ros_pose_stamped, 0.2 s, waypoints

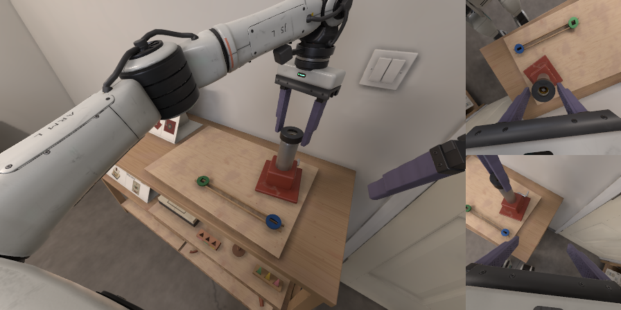R 399 -189 241, 38 7 -92, 17 -98 0, 128. L 567 20 201, 0 0 -100, 49 87 0, 72. Base. Head 21 41. Camera 149 30 460, 71 27 -65, 35 -94 0
right_pose: {position: {x: 0.3986, y: -0.1887, z: 0.2408}, orientation: {x: -0.977, y: -0.086, z: -0.197, w: 0.017}}
right_gripper: {position: 0.1280}
left_pose: {position: {x: 0.5669, y: 0.0196, z: 0.2009}, orientation: {x: -0.253, y: -0.967, z: -0.001, w: 0.001}}
left_gripper: {position: 0.0719}
base: {forward: 0.0000, left: 0.0000, turn_left: 0.000}
head: {pan: 0.360, tilt: 0.713}

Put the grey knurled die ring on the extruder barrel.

left_pose: {position: {x: 0.5679, y: 0.0199, z: 0.2019}, orientation: {x: -0.240, y: -0.971, z: -0.001, w: 0.001}}
base: {forward: -0.0002, left: 0.0000, turn_left: 0.000}
head: {pan: 0.361, tilt: 0.713}
